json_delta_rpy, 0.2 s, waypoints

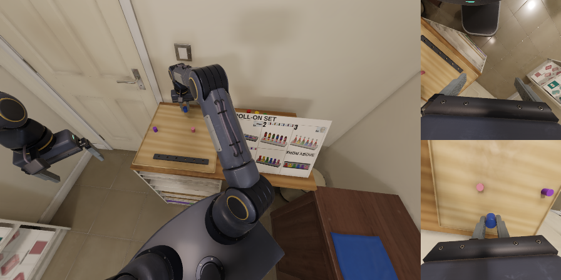R 632 -292 138, 4 -2 -100, 44 90 0, 22. L 413 167 324, 0 0 -100, 0 100 0, 110. Base. Head -35 55. Camera 33 -42 739, 47 -33 -82, -58 -82 0

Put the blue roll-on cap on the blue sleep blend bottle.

{"right": {"position": {"x": -31.0, "y": -46.6, "z": 1.6}, "rotation": {"roll": 0.0, "pitch": -0.1, "yaw": -3.0}, "grip": 0.00}, "left": {"position": {"x": -0.3, "y": -0.1, "z": 0.2}, "rotation": {"roll": 0.0, "pitch": -0.1, "yaw": 0.0}}}
